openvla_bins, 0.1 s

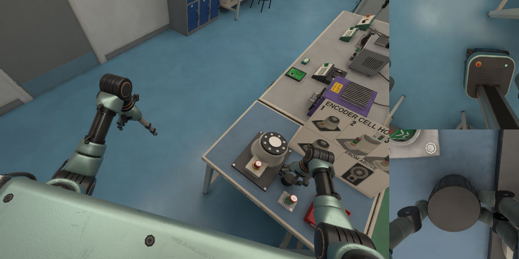R 457 235 833, 0 56 83, -74 -56 37, 48, tips 0 -34 145, 12 31 147, -12 31 146. L -239 -2 727, 0 55 83, 97 20 -14, 126, tips 0 75 145, 12 -74 147, -12 -74 147. Base. Camera 1664, 0 -55 -83

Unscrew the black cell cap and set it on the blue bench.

128 128 128 128 128 128 104 128 127 128 128 129 128 128 129 128 128 128 128 128 128 128 255 128 128 128 128 128 128 128 128 128 128 128 128
